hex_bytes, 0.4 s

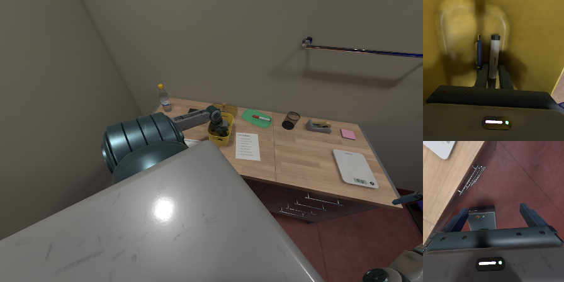R 696 534 79, 0 100 0, 53 0 -85, 110. L 81 724 595, 36 93 2, 91 -34 -22, 22. Camera 748, 0 80 60, 100 0 0

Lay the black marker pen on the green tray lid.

8008008008008008000007F780780080680E80ADAB
